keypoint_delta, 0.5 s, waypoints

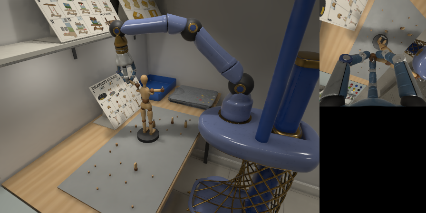R -174 369 918, 6 99 9, 90 -2 -43, 15, tips 0 -16 146, 14 8 145, -12 7 146. Base. Camera 1514, -1 50 87, 100 3 0

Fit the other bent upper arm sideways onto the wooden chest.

R501511499512499494486499507t500510496i489492493m511494494
